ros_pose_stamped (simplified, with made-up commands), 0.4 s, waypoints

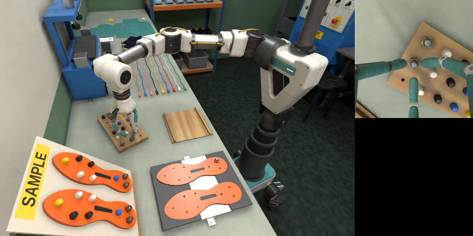R 689 -157 896, 0 0 -100, 18 -98 0, 28, tips 0 -20 199, 18 10 199, -18 10 199. Base. Camera 777 452 1529, -34 -66 -67, -90 44 2
pose: {position: {x: 0.6886, y: -0.1568, z: 0.8962}, orientation: {x: -0.996, y: -0.093, z: 0.002, w: 0.001}}
gripper: {position: 0.0276}
thumb: {thumb_x: 0.0000, thumb_y: -0.0200, thumb_z: 0.1992}
index: {index_x: 0.0178, index_y: 0.0099, index_z: 0.1992}
middle: {middle_x: -0.0177, middle_y: 0.0099, middle_z: 0.1991}
base: {forward: 0.0000, left: 0.0000, turn_left: 0.000}

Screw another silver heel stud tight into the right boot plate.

pose: {position: {x: 0.6885, y: -0.1562, z: 0.8698}, orientation: {x: -0.996, y: -0.088, z: 0.003, w: 0.001}}
gripper: {position: 0.0277}
thumb: {thumb_x: 0.0000, thumb_y: -0.0202, thumb_z: 0.1993}
index: {index_x: 0.0187, index_y: 0.0094, index_z: 0.1994}
middle: {middle_x: -0.0179, middle_y: 0.0099, middle_z: 0.1991}
base: {forward: -0.0001, left: 0.0001, turn_left: 0.000}
